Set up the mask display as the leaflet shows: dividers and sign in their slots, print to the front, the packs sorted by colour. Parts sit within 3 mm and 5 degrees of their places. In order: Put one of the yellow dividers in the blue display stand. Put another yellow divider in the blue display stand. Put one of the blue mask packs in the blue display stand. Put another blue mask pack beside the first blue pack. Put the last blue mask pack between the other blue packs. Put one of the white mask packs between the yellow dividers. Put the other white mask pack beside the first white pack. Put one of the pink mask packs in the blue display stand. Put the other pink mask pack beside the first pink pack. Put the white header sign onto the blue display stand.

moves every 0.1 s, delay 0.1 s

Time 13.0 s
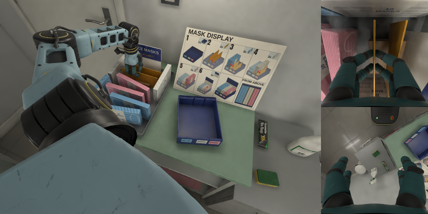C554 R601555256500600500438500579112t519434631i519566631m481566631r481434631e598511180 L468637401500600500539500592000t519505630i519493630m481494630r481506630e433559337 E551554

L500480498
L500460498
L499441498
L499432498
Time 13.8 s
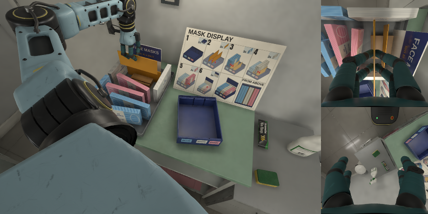C554 R601555256500600500438500579112t519434631i519566631m481566631r481434631e598511180 L469606401500600500540500592000t519505630i519493630m481494630r481506630e429544335 E551554

L541463469500517500500
L551479462500521500500
L556493459500523500500
L558502458499524499500
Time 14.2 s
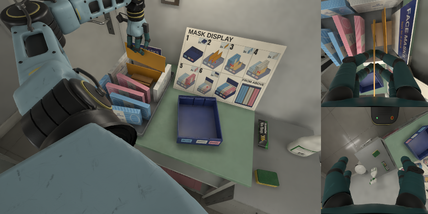C554 R601555256500600500438500579112t519434631i519566631m481566631r481434631e598511180 L481597392499600501555500584000t519505630i519493630m481494630r481506630e429544335 E551554

L559508458499525499500
L559511458499525499500
L559512458500525499500
L559513457500525499500
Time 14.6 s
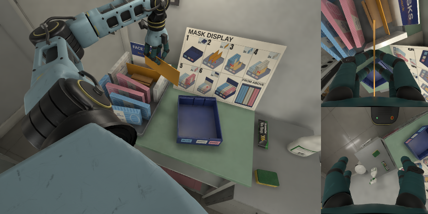C554 R601555256500600500438500579112t519434631i519566631m481566631r481434631e598511180 L499600379499600500575501566000t519505630i519493630m481494630r481506630e435555338 E551554

L559514457500525499500
L559515458500525500500e542524508
L559516458500524500500
L559516459500524499500e545514506
